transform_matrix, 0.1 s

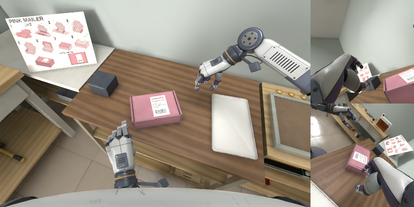R 534 -209 192, -7 0 -100, 0 100 0, 27, tips 15 18 125, 15 76 126, 6 43 75, -10 40 66, -22 39 59. L 346 98 181, 88 12 -47, -44 -18 -88, 30, tips 15 -15 125, 15 -78 126, 6 -43 74, -10 -40 66, -22 -39 60. Base. Head 0 55. Camera 122 -1 657, 58 0 -81, 0 -100 0
right matrix: -0.998 -0.003 -0.068 0.534 -0.003 1.000 -0.003 -0.209 0.068 -0.003 -0.998 0.192; gripper: 0.027; thumb: 0.015 0.018 0.125; index: 0.015 0.076 0.126; middle: 0.006 0.043 0.075; ring: -0.010 0.040 0.066; little: -0.022 0.039 0.059
left matrix: 0.194 -0.443 0.876 0.346 -0.976 -0.182 0.124 0.098 0.104 -0.878 -0.467 0.181; gripper: 0.030; thumb: 0.015 -0.015 0.125; index: 0.015 -0.078 0.126; middle: 0.006 -0.043 0.074; ring: -0.010 -0.040 0.066; little: -0.022 -0.039 0.060
base: 0.000 0.000 0.000
head: -0.001 0.951

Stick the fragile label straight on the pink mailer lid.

right matrix: -0.998 0.000 -0.066 0.534 0.001 1.000 -0.009 -0.211 0.066 -0.009 -0.998 0.193; thumb: 0.015 0.017 0.124; index: 0.015 0.076 0.125; little: -0.021 0.040 0.059
left matrix: 0.195 -0.443 0.875 0.346 -0.975 -0.182 0.125 0.099 0.105 -0.878 -0.467 0.181; thumb: 0.015 -0.016 0.125; middle: 0.007 -0.043 0.074; little: -0.021 -0.039 0.059
